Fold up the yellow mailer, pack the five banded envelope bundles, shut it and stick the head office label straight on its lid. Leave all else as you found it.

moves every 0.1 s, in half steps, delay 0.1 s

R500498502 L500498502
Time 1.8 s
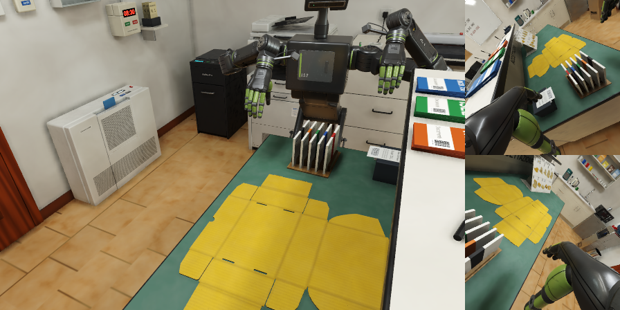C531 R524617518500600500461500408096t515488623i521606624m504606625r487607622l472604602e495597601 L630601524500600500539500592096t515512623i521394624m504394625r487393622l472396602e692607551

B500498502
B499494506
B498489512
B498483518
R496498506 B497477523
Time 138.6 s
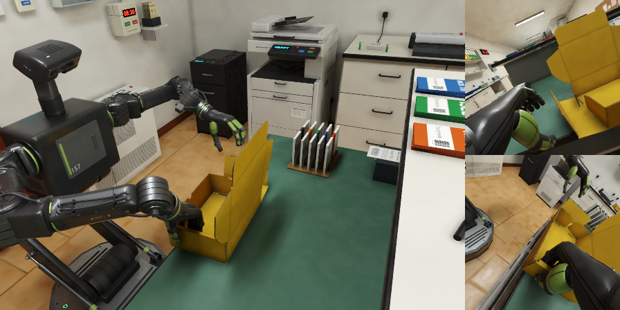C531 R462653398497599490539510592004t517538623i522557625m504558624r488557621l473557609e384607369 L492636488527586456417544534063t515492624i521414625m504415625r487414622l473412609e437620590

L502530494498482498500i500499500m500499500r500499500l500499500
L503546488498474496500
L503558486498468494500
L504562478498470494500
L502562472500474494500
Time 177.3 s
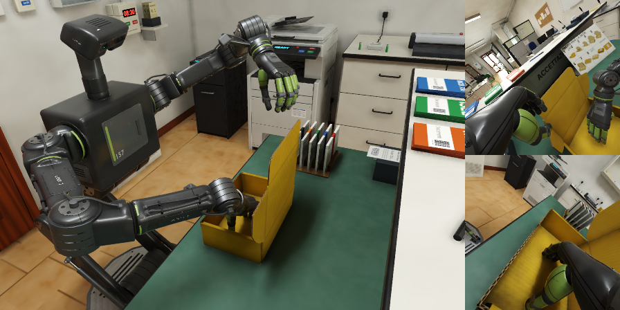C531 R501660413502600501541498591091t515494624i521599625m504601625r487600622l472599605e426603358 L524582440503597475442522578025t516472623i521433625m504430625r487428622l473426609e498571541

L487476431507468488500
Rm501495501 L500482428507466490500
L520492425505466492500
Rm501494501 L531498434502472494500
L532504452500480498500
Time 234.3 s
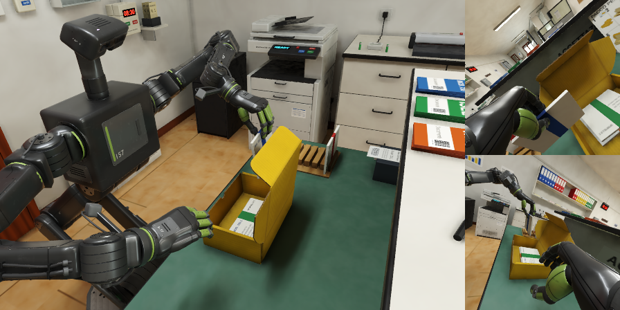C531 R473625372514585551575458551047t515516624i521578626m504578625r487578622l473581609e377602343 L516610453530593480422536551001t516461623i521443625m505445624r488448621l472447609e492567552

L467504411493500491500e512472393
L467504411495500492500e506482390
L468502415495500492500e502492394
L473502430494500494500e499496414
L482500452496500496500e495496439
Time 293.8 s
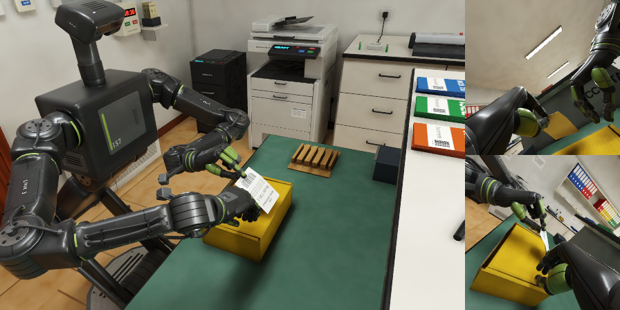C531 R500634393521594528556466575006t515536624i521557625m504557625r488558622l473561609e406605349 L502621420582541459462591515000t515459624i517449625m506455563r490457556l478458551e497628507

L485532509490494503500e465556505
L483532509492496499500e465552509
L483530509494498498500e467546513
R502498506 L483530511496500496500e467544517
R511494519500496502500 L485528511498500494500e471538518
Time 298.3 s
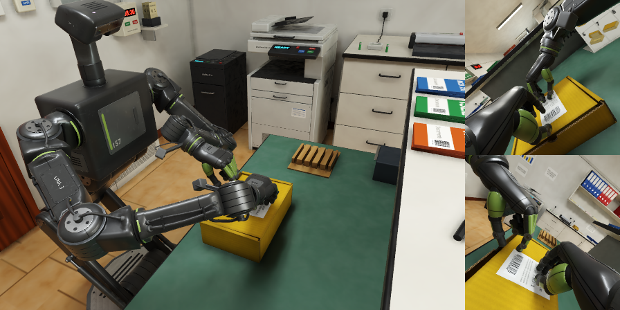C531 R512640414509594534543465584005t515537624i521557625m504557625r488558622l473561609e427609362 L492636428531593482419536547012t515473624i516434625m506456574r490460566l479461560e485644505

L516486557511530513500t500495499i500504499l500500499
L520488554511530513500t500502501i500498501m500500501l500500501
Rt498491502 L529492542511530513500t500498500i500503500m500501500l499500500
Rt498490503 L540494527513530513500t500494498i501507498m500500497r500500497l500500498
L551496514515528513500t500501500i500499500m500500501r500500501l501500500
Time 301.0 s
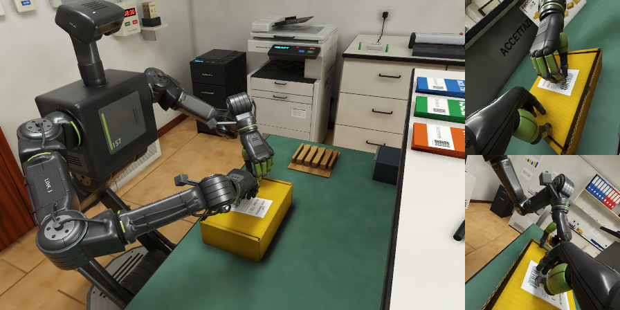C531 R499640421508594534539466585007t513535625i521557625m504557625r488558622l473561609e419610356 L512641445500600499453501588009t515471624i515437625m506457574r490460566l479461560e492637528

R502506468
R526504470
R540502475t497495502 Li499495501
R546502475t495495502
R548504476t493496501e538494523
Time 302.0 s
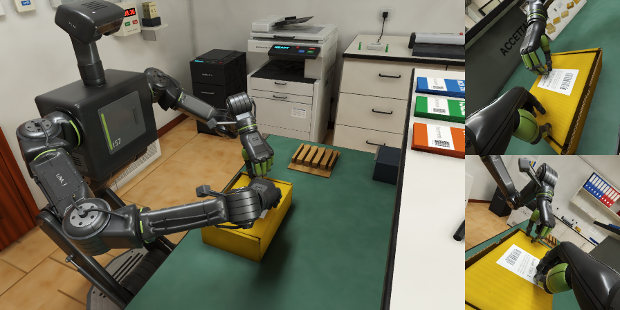C531 R514640409507593535540465585005t517537625i521557625m504557625r488558622l473561609e431608364 L512641445500600499453501588010t515471624i515436625m506457574r490460566l479461560e492637528

R511506543t494495500
R497508544 Li499494501
R477510536
R460510527t501497501
R450508524500500500500t504497502e460504469
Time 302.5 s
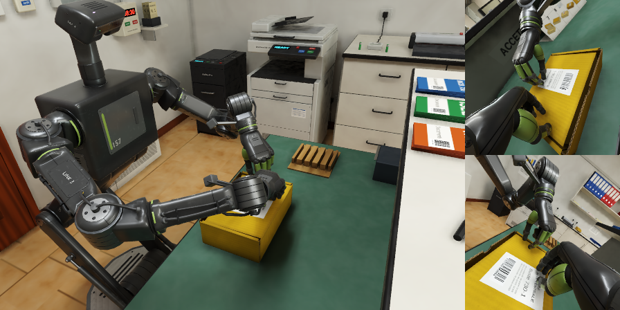C531 R516640419508594534540466585007t509535624i521557625m504557625r488558622l473561609e433609366 L512641445500600499453501588010t515471624i515436625m506457574r490460566l479461560e492637528

R448508524t505496502
R448506522t506495502
R450506522t506495502
R460506519t506495501
R471506514t505496501 Li499494501
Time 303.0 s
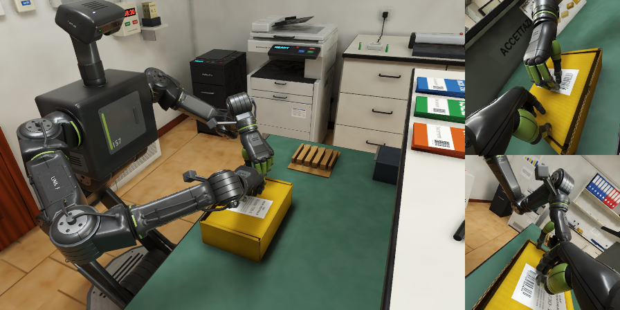C531 R503640425509594534539466585005t513536624i521557625m504557625r488558622l473561609e424609359 L512641445500600499453501588010t515471624i515436625m506457574r490460566l479461560e492637528

R481506507
hold
hold
hold
R498482500t501495501 L498490500
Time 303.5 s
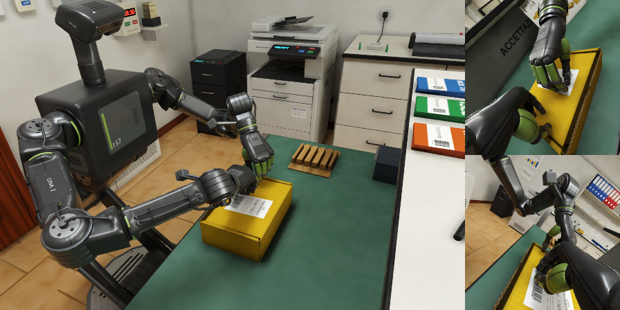C531 R500641426508594534539466585005t516537624i521557625m504557625r488558622l473561609e422610357 L512641445500600499453501588010t515471624i515436625m506457574r490460566l479461560e492637528

R496462498t501493501i500502500m500503500r500502500l500502500 L498472502t500501500i499492501
R489442489500508500500t498498500 L499452508498500498500i500499500
R480440476498518500500t498498499i500505500m500505500r500504500l500504500e468460473 L501440514496500498500t500503500i501501499
R474452468498522498500t498500499e452464468 L500448520494500498500i501502499
R473472466500524498500t499497499i500505500m500505500r500505500l500505500 L502464524492500495500t500504500i500499499
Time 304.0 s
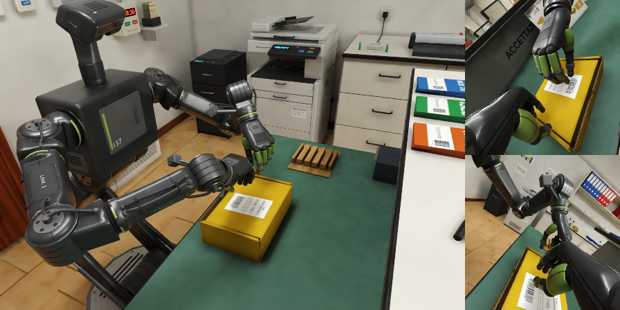C531 R497629422511594532547466582014t516531624i521561625m504561625r488561622l473564609e418604354 L512631447501600497453503588014t515473624i515431626m506457574r490460566l479461560e495633527

R475482464500526500500t499497500 L504476526492500495500
R475482464498526500500t500495500i500505500m500505500r500506500l499505500 L504480526492500495500t500504500i500497500
R475482462498526500500r500504500 L504482526492500497500
R473482464498526500500t500495500i500505500m500505500r500505500l500505500 L504482526492500497500t500504500i500496500
R473482464498524498500i500504500 L504482526492500495500
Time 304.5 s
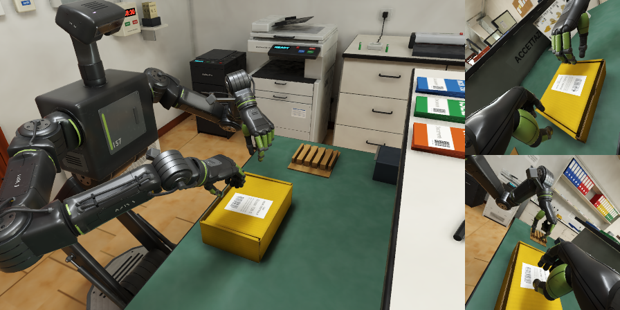C531 R491624412519594528565467568026t515526624i521567625m504568625r488568622l472570609e403598347 L514625454505599490453511588020t515478624i515429625m506457574r490460566l479461560e495632533

R475482464498524498500t500495500i500505500m500505500r500505500l500505500 L504482526492500495500t500504500i499496500
R475484464498526500500t500496500 L504482526492500495500t500503500i500497500
R475482464498526500500t500494500i500505500m500505500r500505500l500505500e450476492 L504480526492500495500t500504500i500496500
R475482464498524500500 L504482526492500497500
R477482464498524498500t500494500i500506500m500505500r500505500l500505500 L504482528492500497500t500505500i500496500
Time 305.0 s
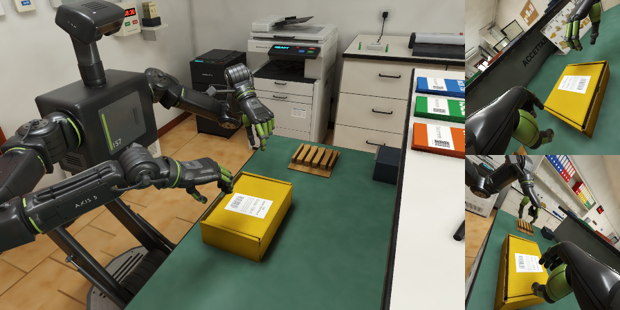C531 R484619401527594520579467551039t515519624i521574625m504574625r488575622l473577609e389593344 L515620461509598482454520586028t515483624i515423625m506457574r490460566l479461560e493632541

R477484464498526498500i500504500 L506482527492500495500
R475484466498526500500t500495500i500505500m500505500r500506500l500505500 L504482526492500495500t500504500i500496500
R475482466498526500500m500504500r500504500 L504482526492500495500
R475482464498526500500t500495500i500505500m500505500r500505500l500505500 L504482526492500495500t501504500i500496500
R475482464498526500500m500504500 L504482526492500495500
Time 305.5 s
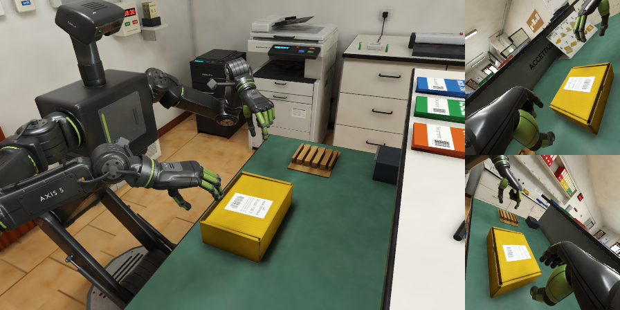C531 R478615390532594512589466530053t515513624i521581625m504581625r488582622l473584609e376591343 L517615468513596475455528585035t514488624i515418625m506457574r490460566l479461560e490633548

R477482466498524500500t500496500i500504500m500504500r500504500l500504500 L504484526492500497500t500503500i500497500
R480486472498520500500 L504486522494500498500t500502500
R485490481500514500500 L503488514496500498500
R493494491 L501494508
hold
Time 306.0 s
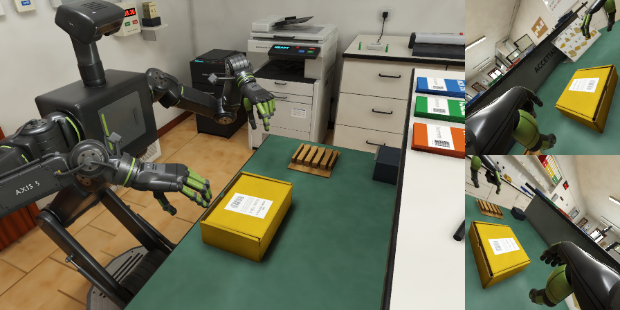C531 R473612382534594505593466513061t515509624i521585625m504585625r487586622l473588609e368590344 L518612473516594470455534583041t515492624i515415625m506457574r490460566l479461560e488633553

R500498500498500500500
L498498500
hold
hold
hold
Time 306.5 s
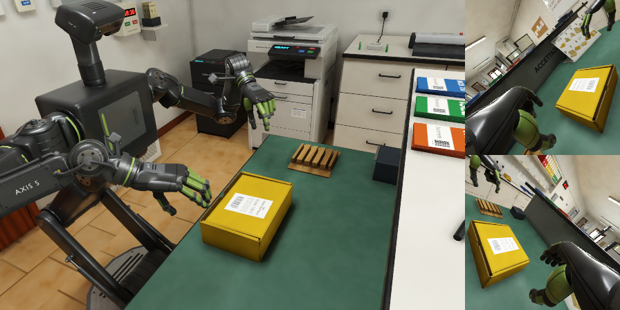C531 R474612382534594505593466513061t515509624i521585625m504585625r487586622l473588609e368590344 L518612473516594470455534583041t515492624i515414625m506457574r490460566l479461560e488633553

hold
hold
hold
hold
hold
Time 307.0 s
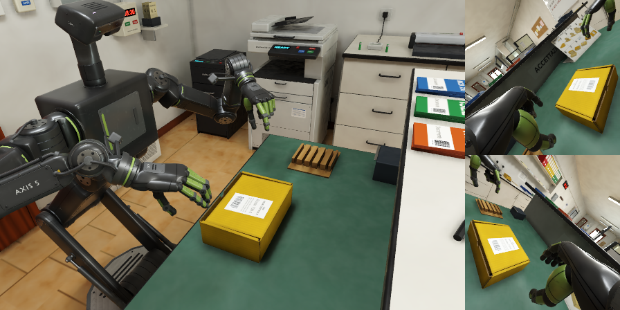C531 R474612382534594505593466514061t515509624i521585625m504585625r487586622l473588609e368590344 L518612473516594470455534583041t515492624i515414625m506457574r490460566l479461560e488633553

done
